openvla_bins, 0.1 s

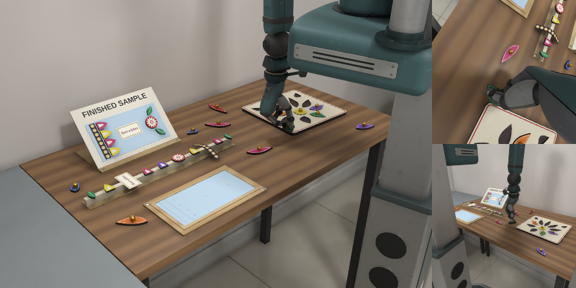R 202 -62 1417, 55 58 60, -73 69 0, 0, tips 45 46 119, 21 45 120, 5 40 64. Base. Camera 671, 0 -88 -48

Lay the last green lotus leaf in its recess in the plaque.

140 119 145 128 118 122 0 128 128 128 128 128 128 128 128 128 128 128 128
